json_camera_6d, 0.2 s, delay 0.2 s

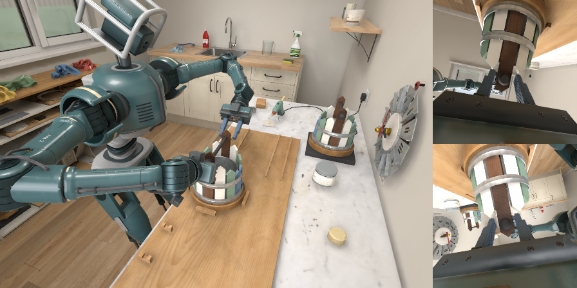R -27 61 730, 30 -3 95, -94 -20 29, 40. L 43 -34 884, -32 83 -45, 93 20 -29, 40. Base. Camera 1501, 2 -85 -53
{"right": {"position": [-0.027, 0.061, 0.730], "rotation": [-0.181, 0.979, 0.093, -0.936, -0.200, 0.290], "gripper": 0.040}, "left": {"position": [0.043, -0.034, 0.884], "rotation": [0.151, 0.519, 0.841, 0.934, 0.204, -0.294], "gripper": 0.040}, "base": [0.000, 0.000, 0.000]}

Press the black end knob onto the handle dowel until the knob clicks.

{"right": {"position": [-0.036, 0.068, 0.705], "rotation": [-0.179, 0.979, 0.094, -0.936, -0.199, 0.289], "gripper": 0.040}, "left": {"position": [0.052, -0.052, 0.900], "rotation": [0.151, 0.519, 0.841, 0.933, 0.205, -0.295], "gripper": 0.040}, "base": [0.000, 0.000, 0.000]}
